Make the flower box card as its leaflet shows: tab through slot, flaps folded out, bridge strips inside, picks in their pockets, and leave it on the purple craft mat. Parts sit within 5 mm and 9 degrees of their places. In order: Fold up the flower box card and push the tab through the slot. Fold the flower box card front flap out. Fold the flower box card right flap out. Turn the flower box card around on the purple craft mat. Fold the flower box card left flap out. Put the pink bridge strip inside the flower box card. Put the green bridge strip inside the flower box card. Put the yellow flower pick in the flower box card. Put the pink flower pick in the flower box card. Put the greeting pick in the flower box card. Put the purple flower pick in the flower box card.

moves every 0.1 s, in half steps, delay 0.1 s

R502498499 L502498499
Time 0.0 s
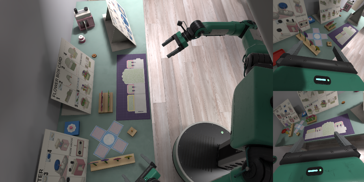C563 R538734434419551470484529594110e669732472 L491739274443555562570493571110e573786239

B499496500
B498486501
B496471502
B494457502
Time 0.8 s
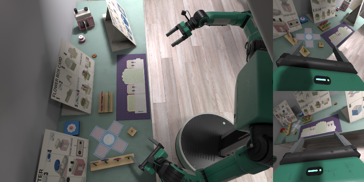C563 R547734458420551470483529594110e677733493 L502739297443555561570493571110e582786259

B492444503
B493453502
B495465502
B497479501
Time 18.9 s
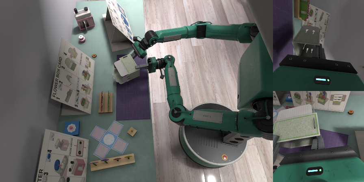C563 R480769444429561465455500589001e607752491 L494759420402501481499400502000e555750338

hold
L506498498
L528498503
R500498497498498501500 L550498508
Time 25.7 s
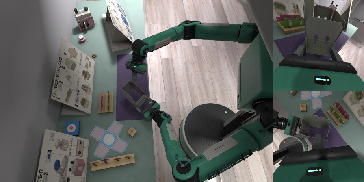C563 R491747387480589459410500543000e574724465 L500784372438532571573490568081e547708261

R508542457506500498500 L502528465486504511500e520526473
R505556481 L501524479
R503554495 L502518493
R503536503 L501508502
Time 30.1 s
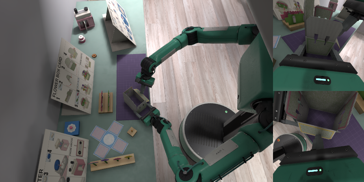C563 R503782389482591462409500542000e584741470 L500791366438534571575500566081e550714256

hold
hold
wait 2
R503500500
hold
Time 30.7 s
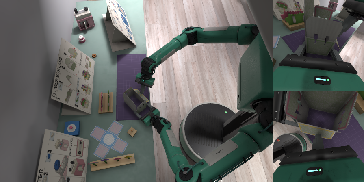C563 R503782389482591462409500542000e584741470 L500791366438534571575500566081e550714256

hold
R501500502
hold
hold
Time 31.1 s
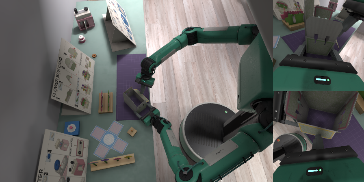C563 R503783389482591462409500542000e584741470 L500791366438534571575500566081e550714256

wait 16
R502494499
R496470495
R488442489
R468428483
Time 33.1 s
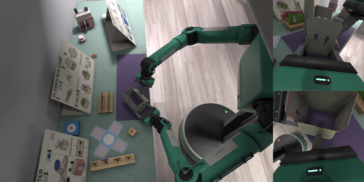C563 R502781388482591462409500542000e583740469 L500791366438534570575500566081e550714256

R445436478
R424458474
R417482478
R430498500
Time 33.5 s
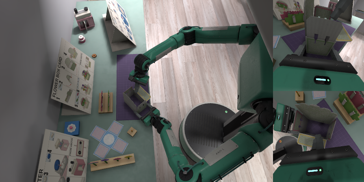C563 R494769385482591462409500542000e575731460 L501791366438534571575500566081e550714256

R448502528
R462518542
R469532541
R475544533
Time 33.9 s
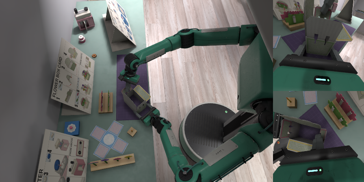C563 R479770387483591462409500542000e571727452 L500791366438534571575500566081e550714256

R480546527
R491542515
R501532504
R504516499
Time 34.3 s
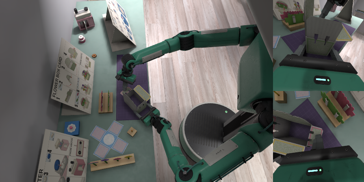C563 R474779392482591462409500542000e571729449 L500791366438534571575500566081e550714256

hold
R504498502
hold
hold
R503502500
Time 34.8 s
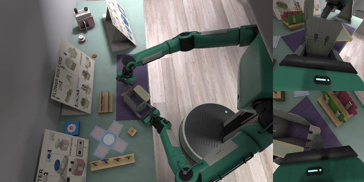C563 R475782392482591462409500542000e571730448 L501791366438534571575500566081e550714256

R504504499
hold
hold
hold
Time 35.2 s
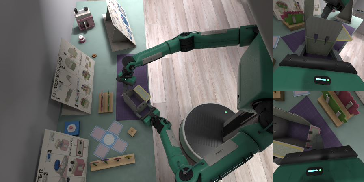C563 R475782391482591462409500542000e571730448 L501791366438534571575500566081e550714256

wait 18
R504494502
R506470501
R511444494
R525432477e499488511
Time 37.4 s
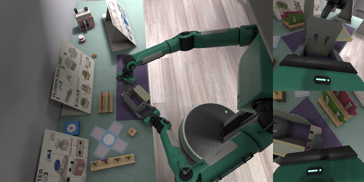C563 R475779391482591462409500542000e571730449 L500791366438534571575500566081e550714256

R544442459e502500512
R554466446
R560488440
R561502439
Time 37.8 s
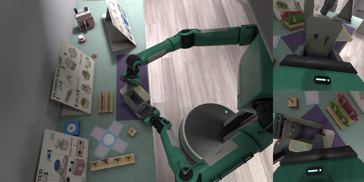C563 R484769382482591462409499542000e572729453 L501791366438534571575500566081e550714256

R561502439
R561500439
R558500442
R552500447
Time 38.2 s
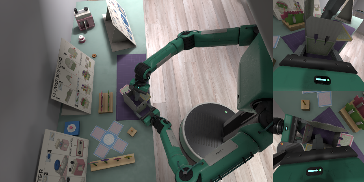C563 R496770369482591462409499542000e573733453 L500791366438534571575500566081e550714256

R546500455
R541508458
R538522461
R533534468
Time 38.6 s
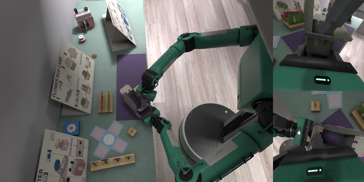C563 R505772360482591462409499542000e574735451 L501791366438534571575500566081e551714256

R527540476
R514538489
R504530499
R498514504
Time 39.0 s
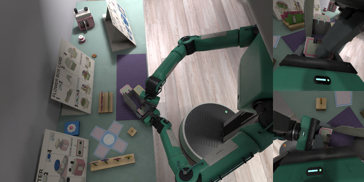C563 R508780355482591462409500542000e575740449 L501791366438534571575500566081e550714256

R501504504
hold
hold
R500500503e503508495
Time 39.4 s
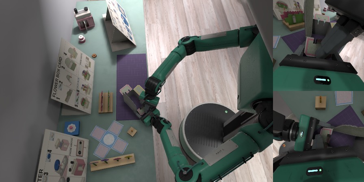C563 R508781356482591462409500542000e576740449 L500791366438534571575500566081e550714256

R498502504
hold
hold
hold
